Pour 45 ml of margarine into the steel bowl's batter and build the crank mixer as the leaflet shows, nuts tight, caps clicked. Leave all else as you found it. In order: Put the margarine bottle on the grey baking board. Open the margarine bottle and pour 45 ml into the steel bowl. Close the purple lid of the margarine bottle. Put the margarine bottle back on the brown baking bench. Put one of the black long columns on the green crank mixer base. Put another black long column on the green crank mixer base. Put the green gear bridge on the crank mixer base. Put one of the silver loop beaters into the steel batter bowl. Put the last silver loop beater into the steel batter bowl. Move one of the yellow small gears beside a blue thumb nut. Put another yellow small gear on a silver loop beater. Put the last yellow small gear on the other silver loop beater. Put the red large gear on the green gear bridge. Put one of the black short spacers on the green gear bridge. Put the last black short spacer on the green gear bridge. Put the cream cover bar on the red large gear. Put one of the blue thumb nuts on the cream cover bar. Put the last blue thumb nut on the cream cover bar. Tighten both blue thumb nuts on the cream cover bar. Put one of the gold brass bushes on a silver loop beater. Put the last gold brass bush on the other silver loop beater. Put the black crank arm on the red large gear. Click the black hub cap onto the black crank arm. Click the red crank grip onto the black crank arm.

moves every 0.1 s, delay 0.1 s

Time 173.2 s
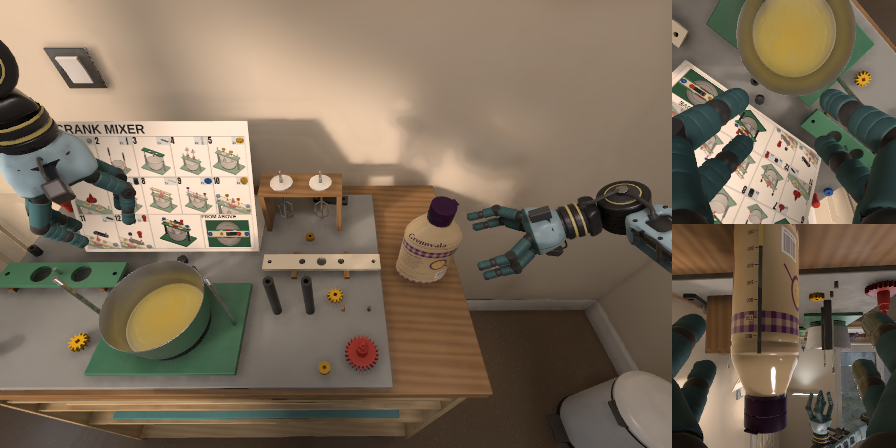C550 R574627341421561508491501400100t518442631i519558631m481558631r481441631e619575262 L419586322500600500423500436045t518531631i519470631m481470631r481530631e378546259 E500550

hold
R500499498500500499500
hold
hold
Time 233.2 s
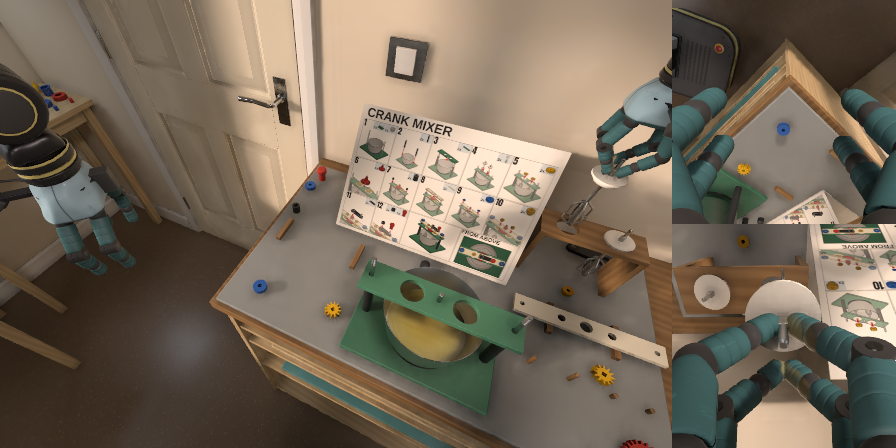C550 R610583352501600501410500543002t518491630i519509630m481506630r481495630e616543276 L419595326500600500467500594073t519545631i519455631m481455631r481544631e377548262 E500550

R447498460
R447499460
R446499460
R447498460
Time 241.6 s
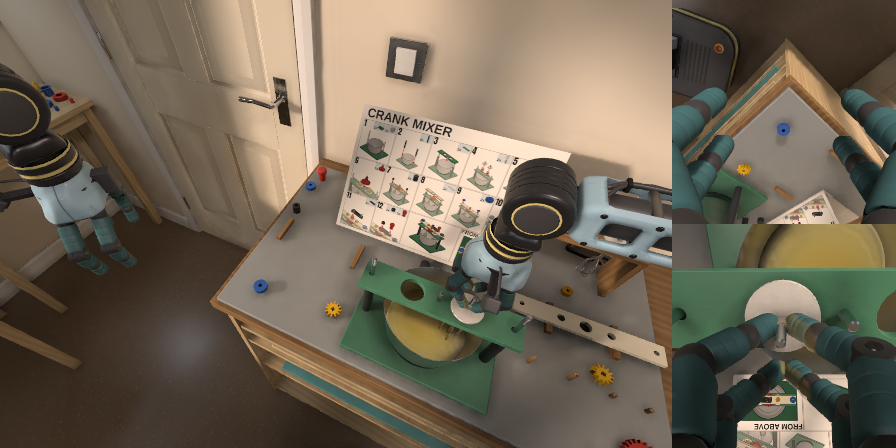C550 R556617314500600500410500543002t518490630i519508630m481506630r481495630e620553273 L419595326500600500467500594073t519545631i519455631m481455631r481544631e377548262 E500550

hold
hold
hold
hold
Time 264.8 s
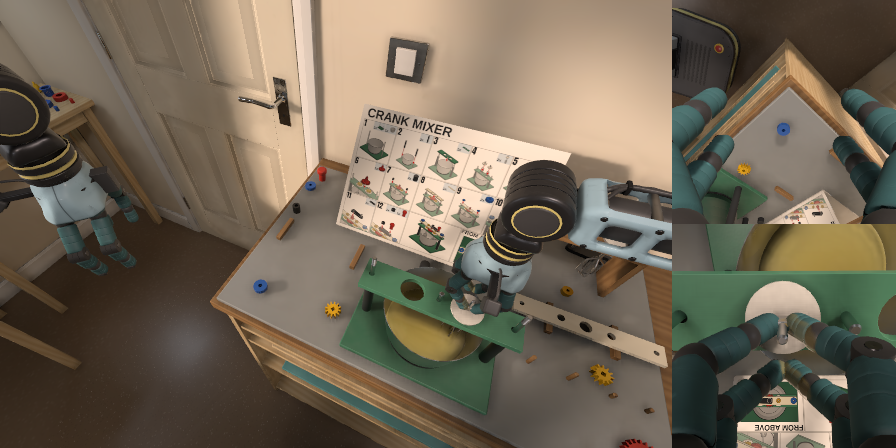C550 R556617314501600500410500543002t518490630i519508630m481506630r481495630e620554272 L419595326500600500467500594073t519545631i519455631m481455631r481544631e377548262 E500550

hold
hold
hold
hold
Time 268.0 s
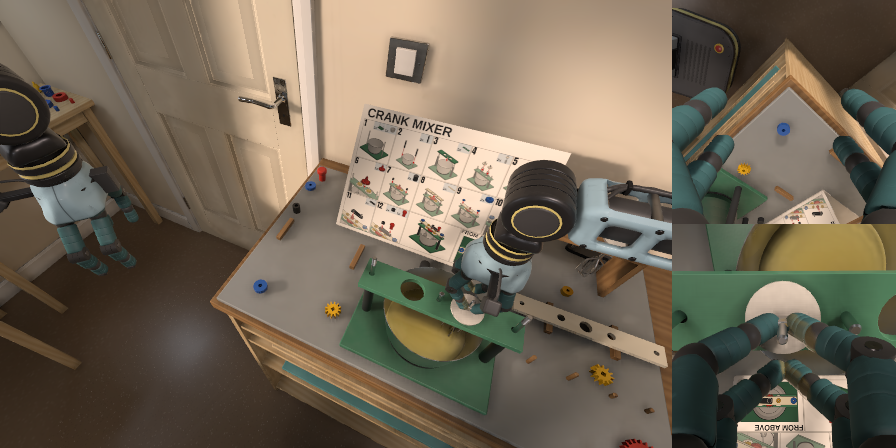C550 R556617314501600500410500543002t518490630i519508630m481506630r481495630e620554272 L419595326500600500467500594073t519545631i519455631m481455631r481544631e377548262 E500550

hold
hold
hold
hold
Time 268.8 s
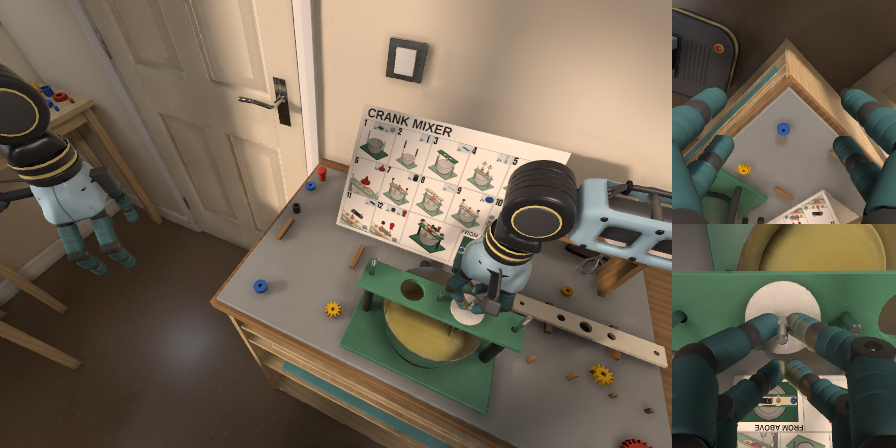C550 R556617314501600500410500543002t518490630i519508630m481506630r481495630e620554272 L419595326500600500467500594073t519545631i519455631m481455631r481544631e377548262 E500550

hold
hold
hold
hold
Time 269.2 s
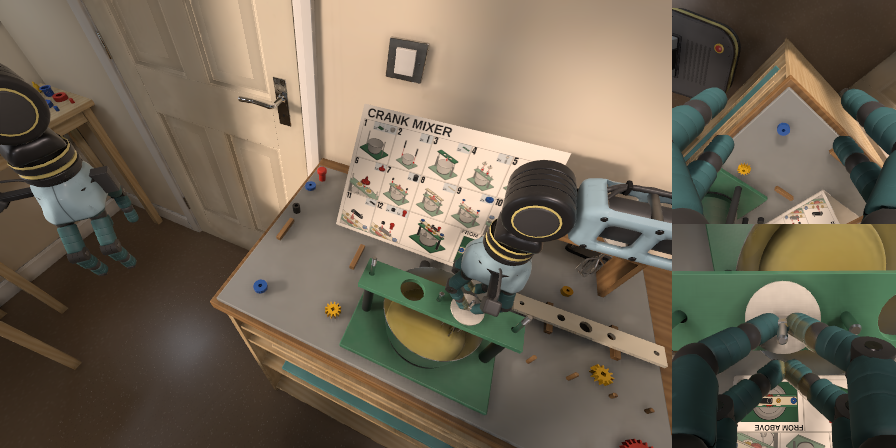C550 R556617314501600500410500543002t518490630i519508630m481506630r481495630e620554272 L419595326500600500467500594073t519545631i519455631m481455631r481544631e377548262 E500550

hold
hold
hold
hold
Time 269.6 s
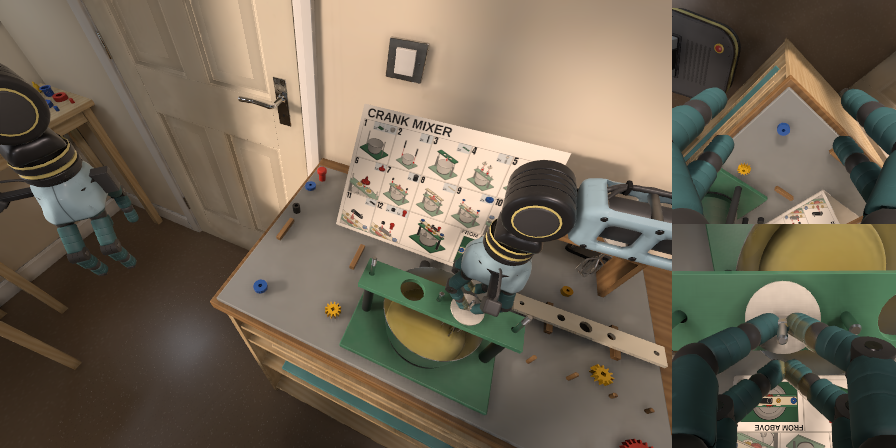C550 R556617314501600500410500543002t518490630i519508630m481506630r481495630e620554272 L419595326500600500467500594073t519545631i519455631m481455631r481544631e377548262 E500550

hold
hold
hold
hold
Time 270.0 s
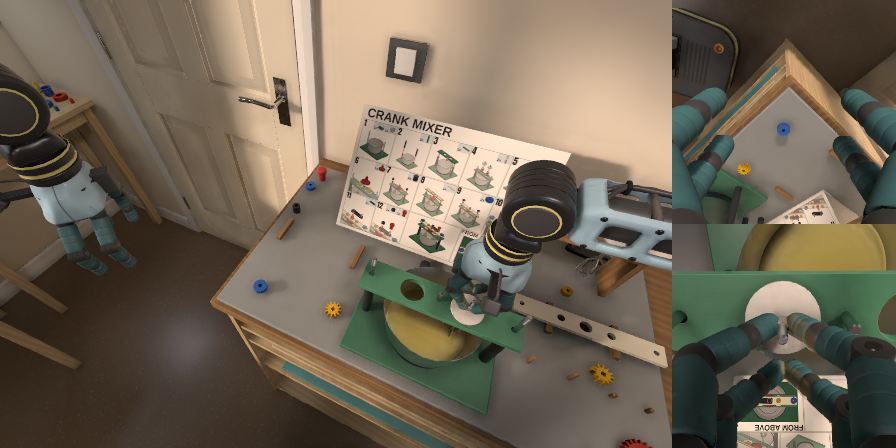C550 R556617314501600500410500543002t518490630i519508630m481506630r481495630e620554272 L419595326500600500467500594073t519545631i519455631m481455631r481544631e377548262 E500550

hold
hold
hold
hold
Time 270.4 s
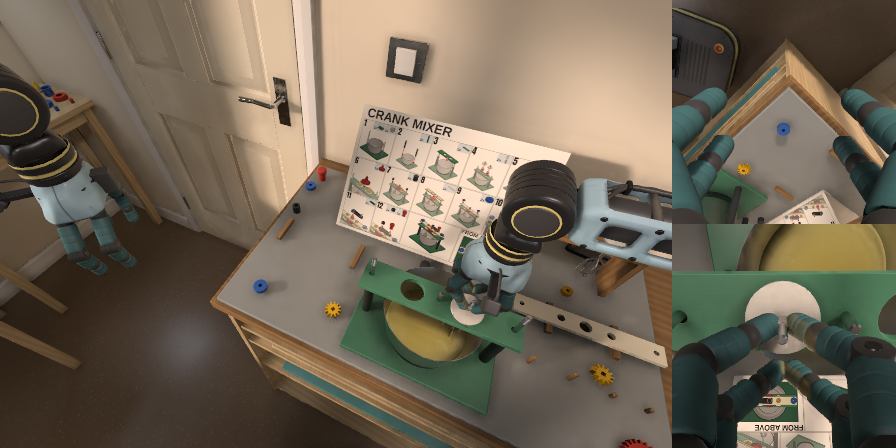C550 R556617314501600500410500543002t518490630i519508630m481506630r481495630e620554272 L419595326500600500467500594073t519545631i519455631m481455631r481544631e377548262 E500550

hold
hold
hold
hold
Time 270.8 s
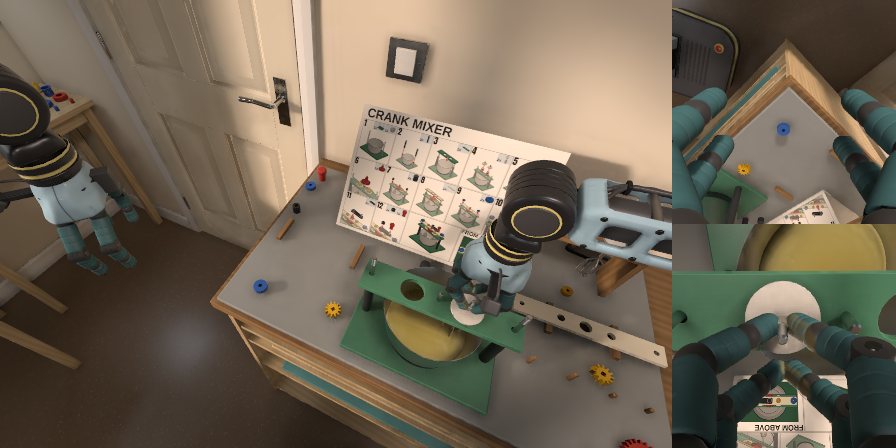C550 R556617314501600500410500543002t518490630i519508630m481506630r481495630e620554272 L419595326500600500467500594073t519545631i519455631m481455631r481544631e377548262 E500550

hold
hold
hold
hold
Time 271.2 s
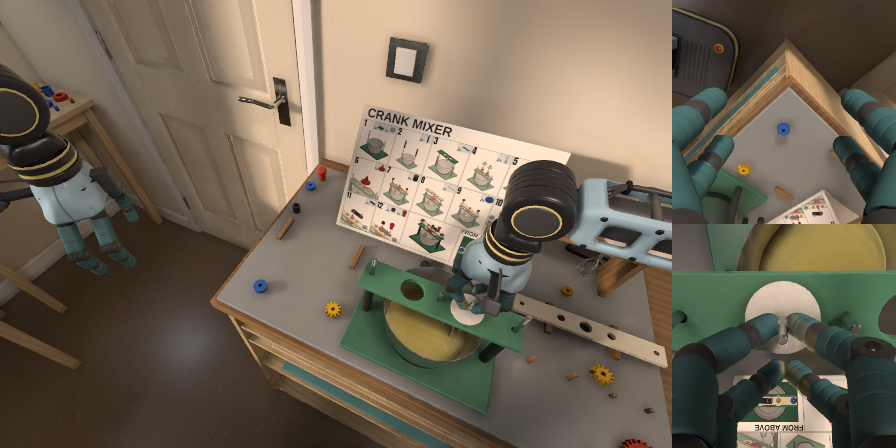C550 R556617314501600500410500543002t518490630i519508630m481506630r481495630e620554272 L419595326500600500467500594073t519545631i519455631m481455631r481544631e377548262 E500550

hold
hold
hold
hold
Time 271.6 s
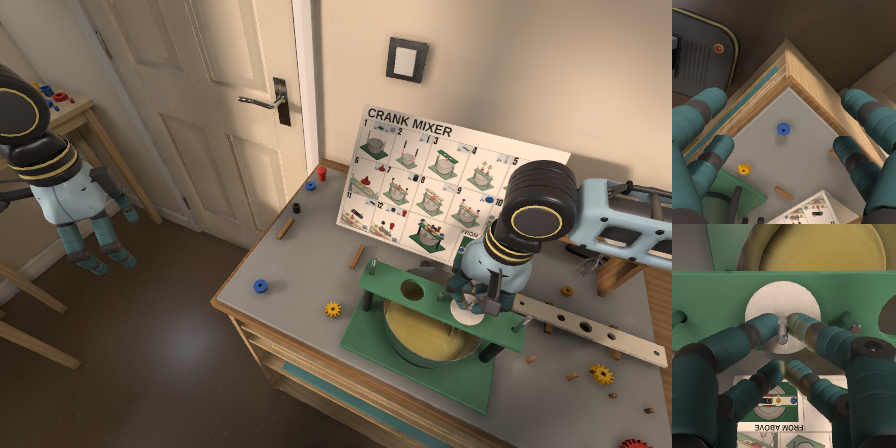C550 R556617314501600500410500543002t518490630i519508630m481506630r481495630e620554272 L419595326500600500467500594073t519545631i519455631m481455631r481544631e377548262 E500550

R500500498
R500500498499500500500
R500501499496500501500
R500501500494500502500
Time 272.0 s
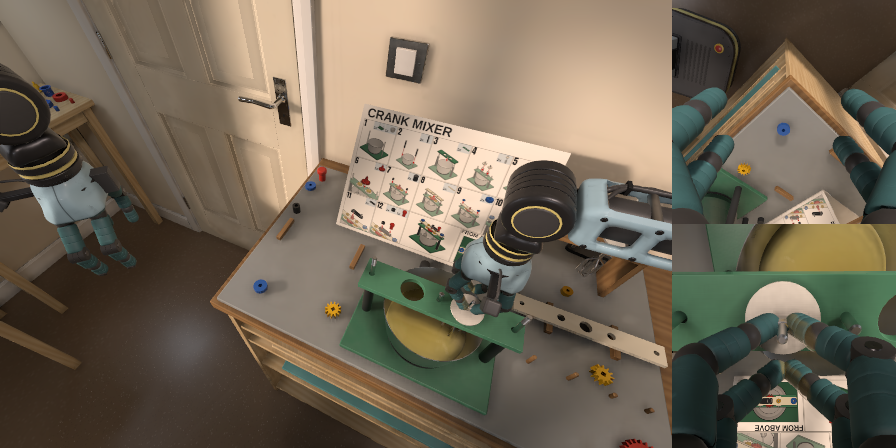C550 R556617314500600499410501543002t518490631i519508630m481506630r481495630e620554273 L419595326500600500467500594073t519545631i519455631m481455631r481544631e377548262 E500550

R500501501493500502500
R501501501495500501500t500509496i500486493
R501502500
R501502499
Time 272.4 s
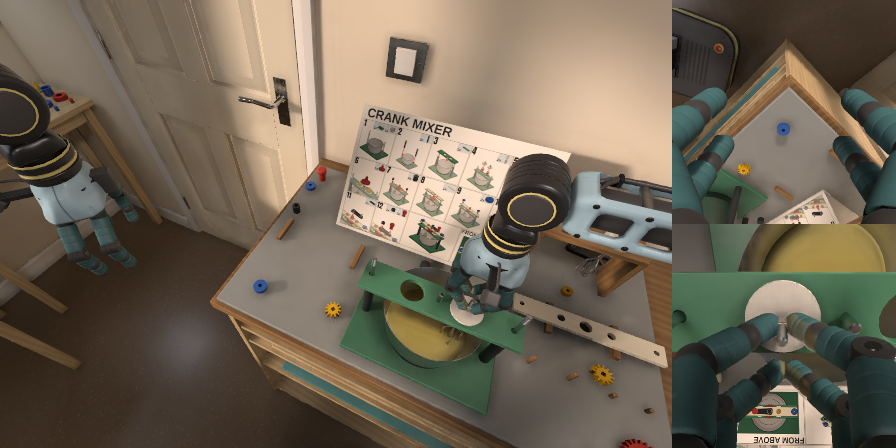C550 R556618314499600492410502543002t518490630i519508630m481506630r481495630e619555274 L419595326500600500467500594073t519545631i519455631m481455631r481544631e377548262 E500550

hold
R500501499
hold
hold
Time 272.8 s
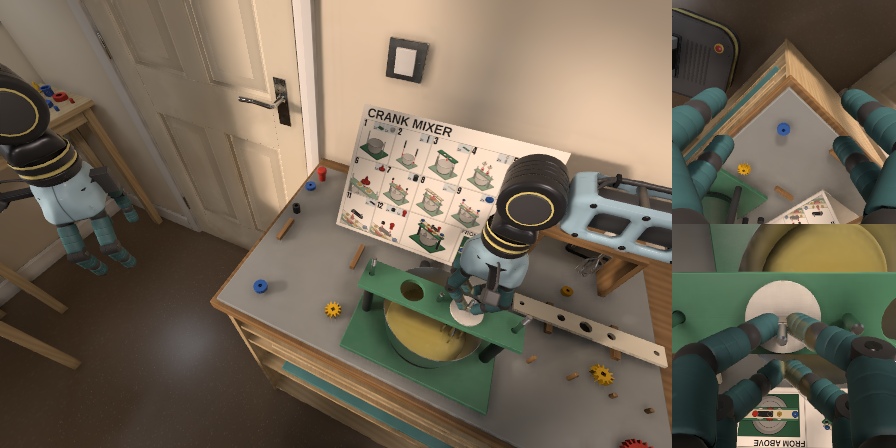C550 R556619314499600492410502543002t518490630i519508630m481506630r481495630e619555274 L419595326500600500467500594073t519545631i519455631m481455631r481544631e377548262 E500550

hold
hold
hold
hold
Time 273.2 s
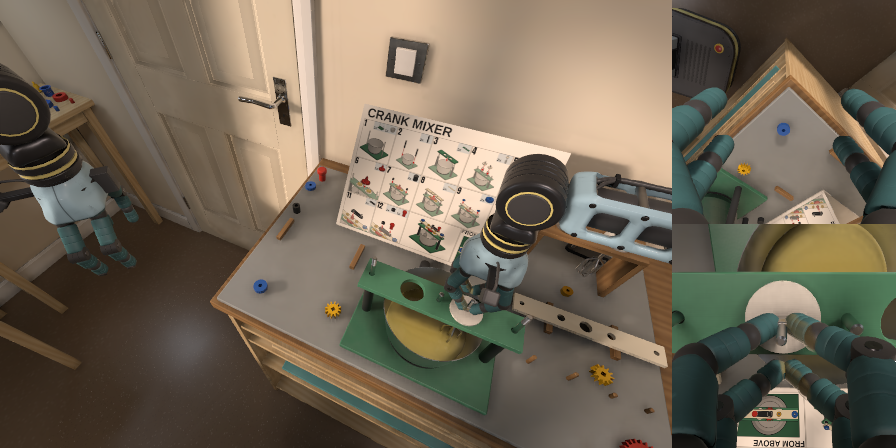C550 R556619314499600492410502543002t518490630i519508630m481506630r481495630e619555274 L419595326500600500467500594073t519545631i519455631m481455631r481544631e377548262 E500550

hold
hold
hold
hold
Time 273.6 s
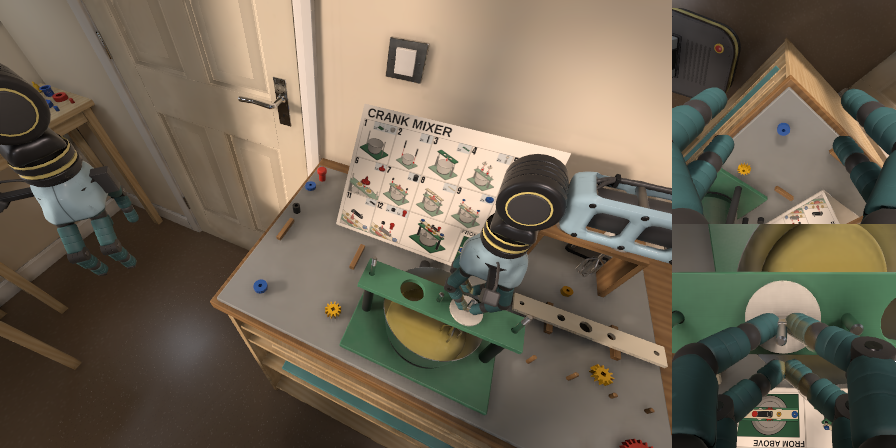C550 R556619314499600492410502543002t518490630i519508630m481506630r481495630e619555274 L419595326500600500467500594073t519545631i519455631m481455631r481544631e377548262 E500550

hold
hold
hold
hold
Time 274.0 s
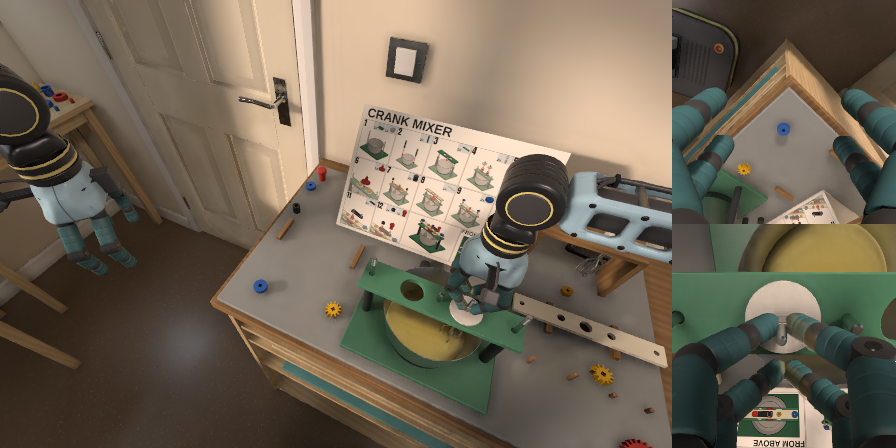C550 R556619314499600492410502543002t518490630i519508630m481506630r481495630e619555274 L419595326500600500467500594073t519545631i519455631m481455631r481544631e377548262 E500550

hold
hold
hold
hold
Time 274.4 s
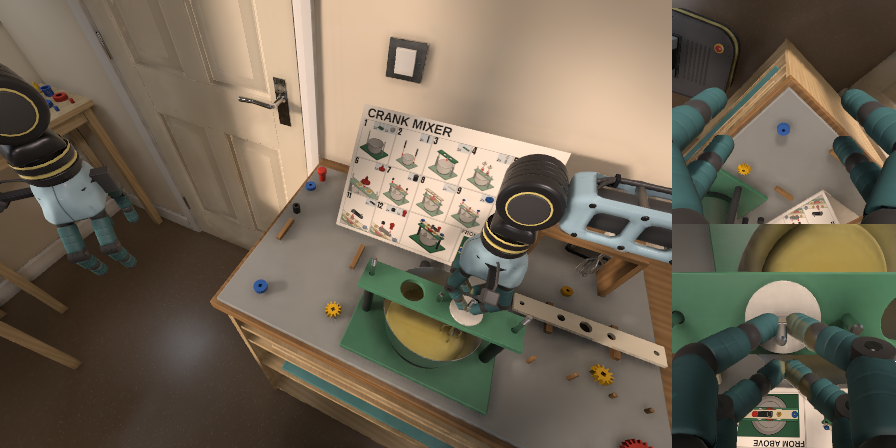C550 R556619314499600492410502543002t518490630i519508630m481506630r481495630e619555274 L419595326500600500467500594073t519545631i519455631m481455631r481544631e377548262 E500550

hold
hold
hold
hold
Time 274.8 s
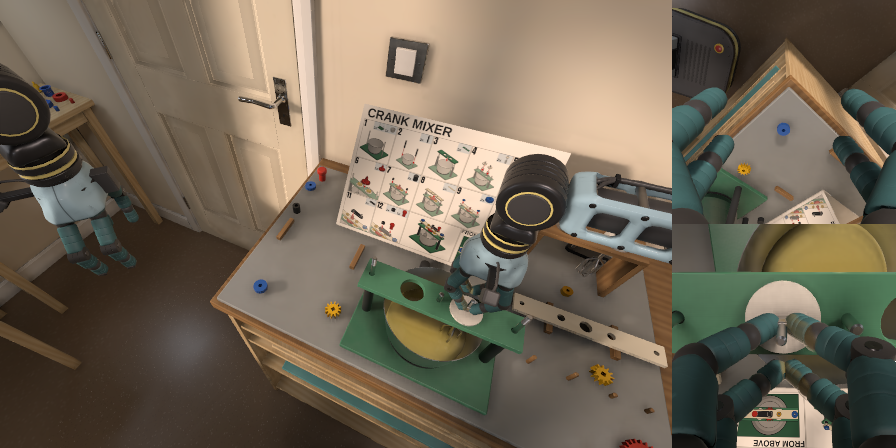C550 R556619314499600492410502543002t518490630i519508630m481506630r481495630e619555274 L419595326500600500467500594073t519545631i519455631m481455631r481544631e377548262 E500550

hold
hold
hold
hold
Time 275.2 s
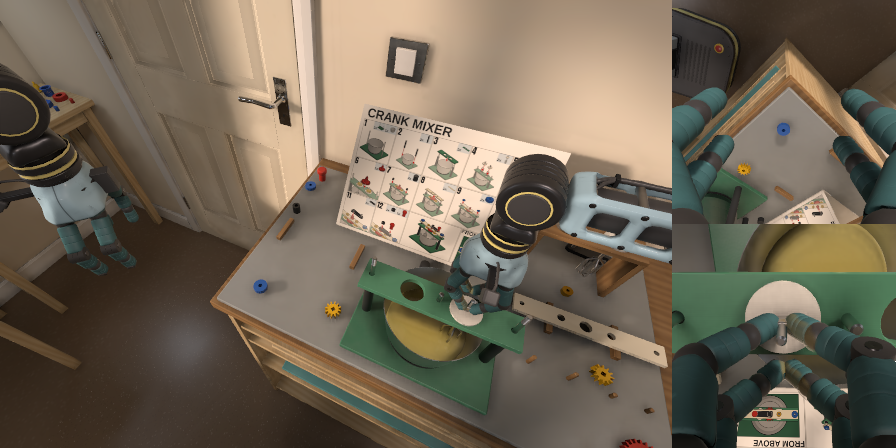C550 R556619314499600492410502543002t518490630i519508630m481506630r481495630e619555274 L419595326500600500467500594073t519545631i519455631m481455631r481544631e377548262 E500550

hold
hold
hold
hold
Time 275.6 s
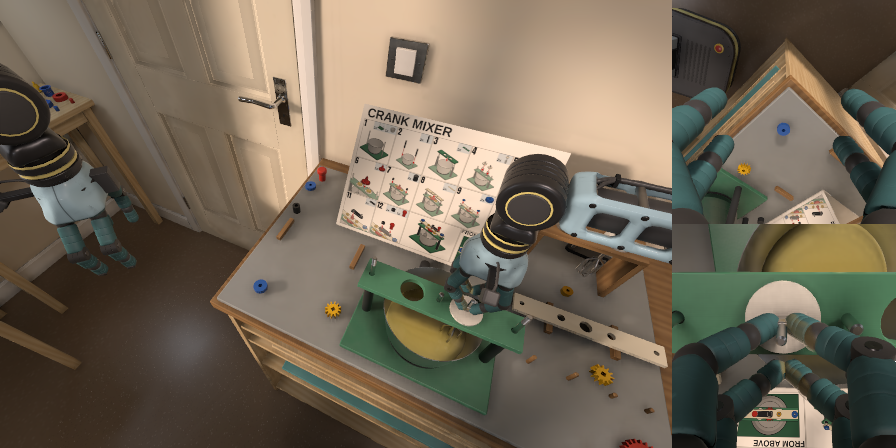C550 R556619314499600492410502543002t518490630i519508630m481506630r481495630e619555274 L419595326500600500467500594073t519545631i519455631m481455631r481544631e377548262 E500550

hold
hold
hold
hold
